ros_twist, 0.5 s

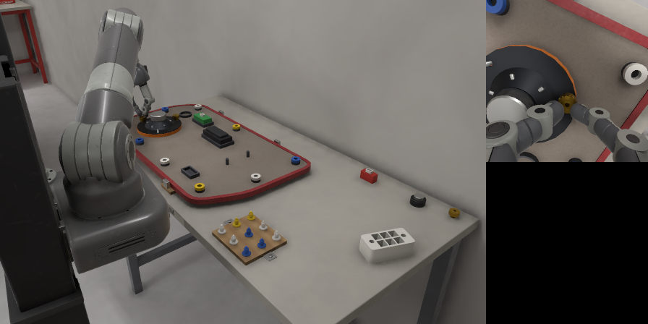R 341 675 945, 6 -8 -100, -45 89 -9, 6, tips 0 -16 176, 30 124 157, 0 14 178, -30 125 157. Base. Camera -54 -757 1516, 44 76 -48, 86 -51 -2

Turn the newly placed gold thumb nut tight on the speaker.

twist: {linear: {x: -0.001, y: 0.000, z: 0.000}, angular: {x: -0.10, y: 0.14, z: 1.89}}
gripper: {position: 0.006}
thumb: {thumb_x: 0.000, thumb_y: 0.000, thumb_z: 0.000}
index: {index_x: 0.000, index_y: 0.000, index_z: 0.000}
middle: {middle_x: 0.000, middle_y: 0.000, middle_z: 0.000}
ring: {ring_x: 0.000, ring_y: 0.000, ring_z: 0.000}
cmd_vel: {linear: {x: 0.000, y: 0.000}, angular: {z: 0.000}}
